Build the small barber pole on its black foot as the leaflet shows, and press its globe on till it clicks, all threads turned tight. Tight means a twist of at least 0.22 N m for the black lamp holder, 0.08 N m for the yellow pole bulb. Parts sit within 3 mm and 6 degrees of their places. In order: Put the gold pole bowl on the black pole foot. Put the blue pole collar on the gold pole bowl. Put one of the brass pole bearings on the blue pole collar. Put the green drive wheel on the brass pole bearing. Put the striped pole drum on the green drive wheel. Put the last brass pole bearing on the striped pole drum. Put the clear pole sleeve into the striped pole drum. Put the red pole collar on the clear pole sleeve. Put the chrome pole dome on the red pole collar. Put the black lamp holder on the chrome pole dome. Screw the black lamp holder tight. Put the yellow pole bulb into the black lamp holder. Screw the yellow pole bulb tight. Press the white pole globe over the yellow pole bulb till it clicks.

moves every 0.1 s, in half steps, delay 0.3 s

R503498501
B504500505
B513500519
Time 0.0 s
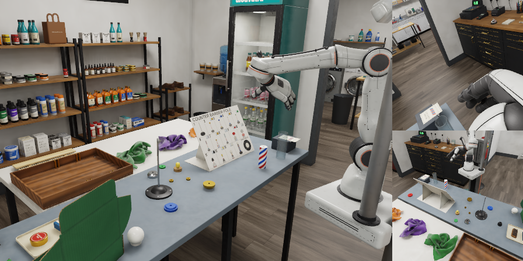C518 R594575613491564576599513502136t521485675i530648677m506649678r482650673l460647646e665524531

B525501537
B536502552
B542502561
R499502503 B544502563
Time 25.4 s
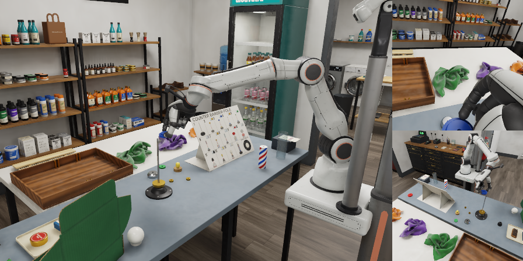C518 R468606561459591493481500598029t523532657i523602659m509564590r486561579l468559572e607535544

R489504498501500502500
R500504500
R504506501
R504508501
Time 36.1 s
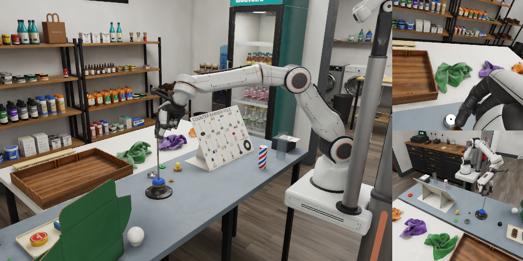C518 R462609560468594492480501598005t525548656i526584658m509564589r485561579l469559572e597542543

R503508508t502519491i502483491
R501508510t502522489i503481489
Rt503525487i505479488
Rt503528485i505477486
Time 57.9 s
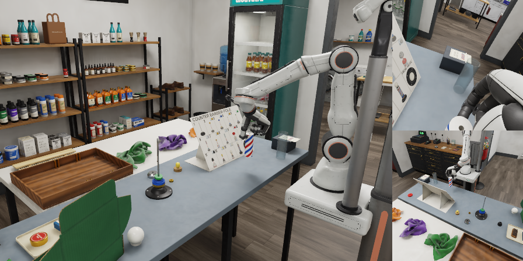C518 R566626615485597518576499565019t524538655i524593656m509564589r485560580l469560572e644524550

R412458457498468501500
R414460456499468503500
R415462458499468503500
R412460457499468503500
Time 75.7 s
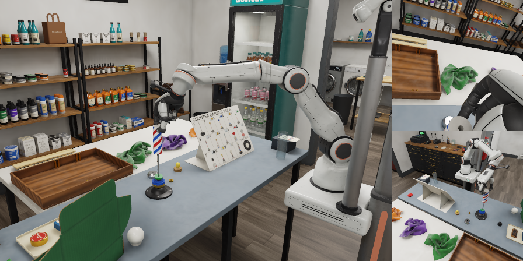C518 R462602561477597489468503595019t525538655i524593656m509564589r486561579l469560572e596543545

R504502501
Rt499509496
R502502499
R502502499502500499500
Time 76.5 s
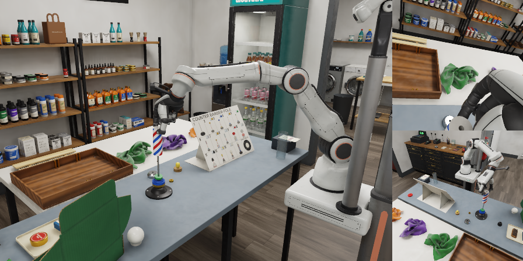C518 R462604561477597490468502595019t524538654i524593656m509564589r486561579l469560572e596543545

hold
R504520501
R504546501
R504574501
R504588501
R504586501
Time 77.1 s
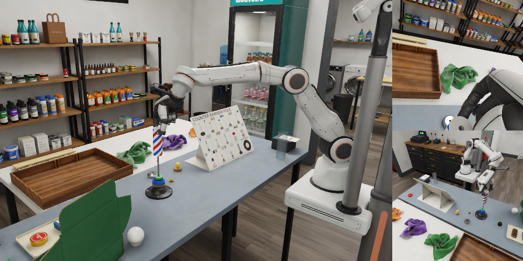C518 R462607561477597490468502595019t524538654i524593656m509564589r486561579l469560572e596543545

R505574502t501507498i501494498
R507552502t500502499i500498499
R507532502t500499500i500501500
R504512501t499499500
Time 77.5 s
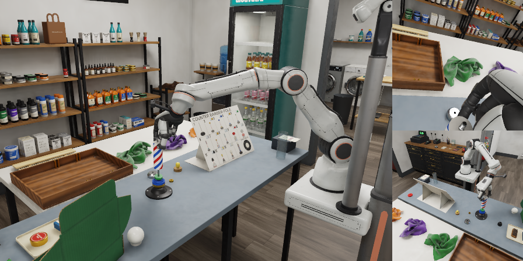C518 R462626561478597490468502595019t524537654i524593656m509564589r486561579l469560572e594545544

R504504501t499499500i500502500
Rt499498500i499502500
Rt499495501i499507500m500499502r500499502l500499502
Rt497493506i498509506m500499508l501496504
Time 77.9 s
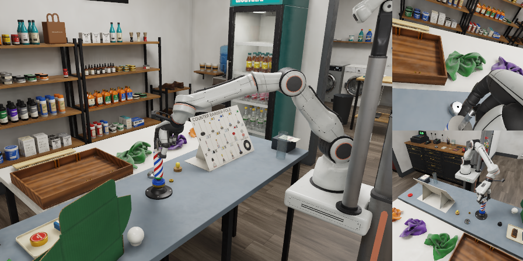C518 R462630561477597490468502595022t524536655i524594656m509564589r486561579l469560572e593545544

Rt498496505m500497510r500497509l501498504
Rm500499510r500498506l501498507
R503494501t501500501m499500507l501499506
R503480501t500500501m499501505r500500503l500499503
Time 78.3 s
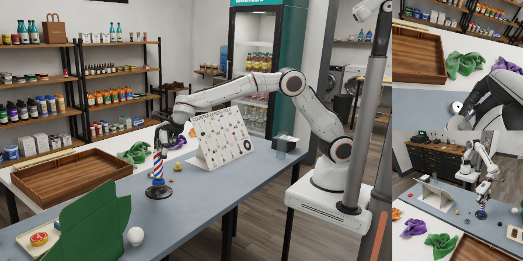C518 R463631561477597490468502595033t521529659i522604661m509562597r486559583l469557576e593545544

R504466501t501500500l500500502
R512468504501494497500r500500503l501500503
R520480510502488495500r500500503
R528500520504482492500r500500503l501500502
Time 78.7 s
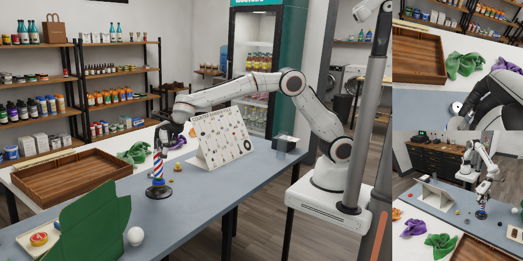C518 R462628561477597490468502595033t522529661i522604662m508562604r486558589l469556581e594544544

R534516528504478492500t500502495i501497495m500500501r500499503
R532538537504478492500t501508494i502492494
R527554546506478492500t502511496i502489496r500500501
R522570549506478492500i501490499
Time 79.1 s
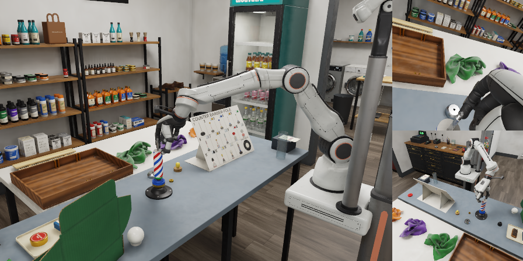C518 R467626564483598490458502591032t523529660i522604662m508562605r486558592l470556584e598541547

R518576555506480492500t501505500i501495500
R517580553506480494500t500503500i500497500
R516580552507480495500t500501500
R515580548509478495500t500498500i500499500
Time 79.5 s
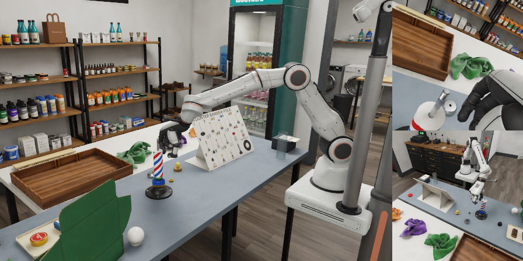C518 R472640574491599492444502583016t524540655i524592657m508562605r486557594l470556584e598541551

R512574545509480495500t500500499i501496499m500500499r500500499
R510560535507484495500t500501500i500499500m501500500r499500500
R506540523504490499500r500500501
R506520511m500500501r500500501
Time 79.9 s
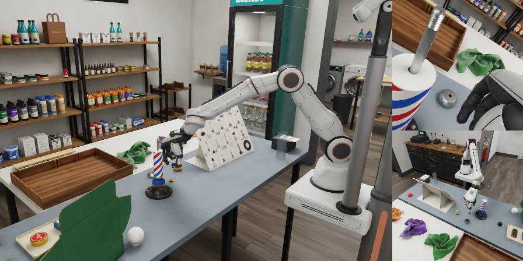C518 R475657585498600496431501572014t524541655i525591657m508562605r486557594l470556584e593545556

R503504503
hold
hold
R499512496
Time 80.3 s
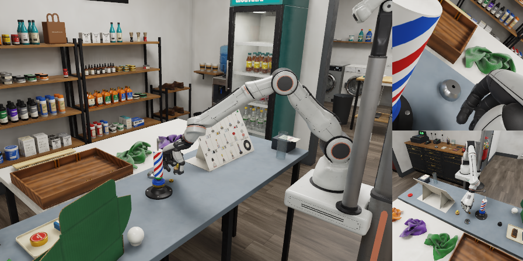C518 R476666589500600498427501568012t525542655i525590657m509562605r486557594l470556584e592547558

R495526491
R495536491
R497532492500498500500
R501526496
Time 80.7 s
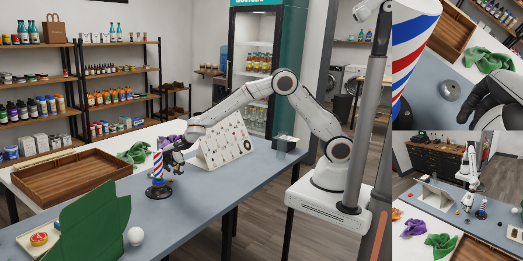C518 R475668589500600498427501568012t525543655i525590657m509562606r486557594l470556584e590549558

R502518499t500503500i500497500
R503510501t500505500i501494500
R503506501
Rt500503500i501494500
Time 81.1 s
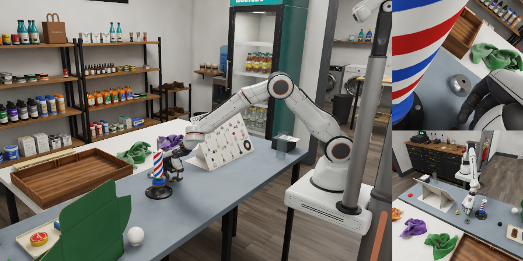C518 R474675588500600498426501568011t525543655i525590657m509562606r486557594l470556584e587551558

R502498499t500498500i501494500
Rt500501499i500496498m500500498r500500498l500500499
R502496499t500502498m500500497r500501497l500500498
Rt500506498i500497498m500500496r500501496l500500497
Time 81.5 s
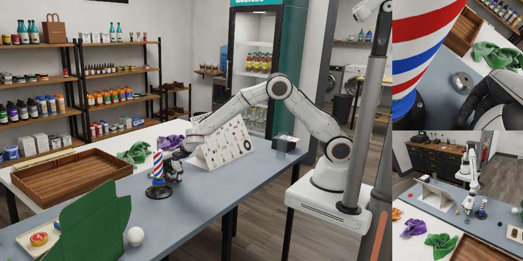C518 R474676588500600498426501568005t525547655i526584658m509562606r486557594l470556584e587552558

R502494499m500500497
R503492501t501506498i501495498m500500497r500500497l501501498
Rt501507498m500500496r500501497l501501497
Ri501494497m500500496r500500496l501501497
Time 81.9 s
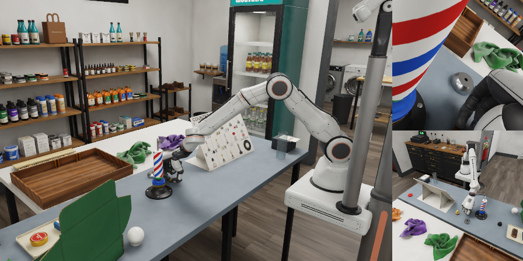C518 R474675588500600498426501568005t524546654i525583657m509562602r486558591l470556582e587552558

Rt501508497i501493497m500500496r500501496l500501497
Rm500500496r500501496l500501497
Rt501509496i501492496m500500496r500501496l500501497
R504492499m500500496r499501496l500501497
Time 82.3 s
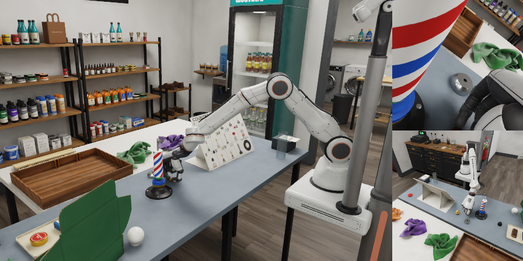C518 R474675588500600498426501568004t524547655i526583657m509562597r486558587l470557578e587552558

R503472497500502500500
R500448494500504500500m500501497r499502498l500501498
R497418486500508500500t501510496m500502498r500502498
R496400476500514500500
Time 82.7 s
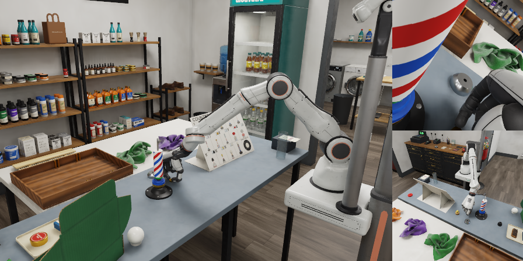C518 R475673587500600498427501568004t524547655i525583657m509562591r486559581l469559574e588551558

R495390468500518500500i502491496m500501499
R495392463501520497500t502511495i502490495
R493390462501520497500t502513494i502488494
R492392460499520498500t502514493i502487493
